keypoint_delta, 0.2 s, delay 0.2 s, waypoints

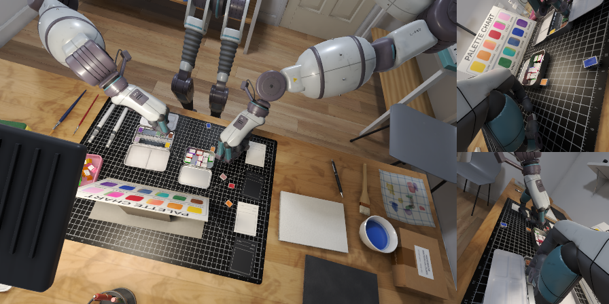R -111 622 393, 19 98 -9, 87 -21 -45, 0, tips 30 55 100, 26 59 153, 8 54 93. L 133 646 331, 19 94 -28, 77 3 64, 10, tips 24 -37 133, 26 -80 135, 8 -55 93. Base. Camera 654, 15 87 47, 99 -17 0

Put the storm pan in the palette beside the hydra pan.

R500504500499500499499500499t499501500i500501501m500500501 L500499500494500495505501504t500495500i500506500m500500500 B500501499
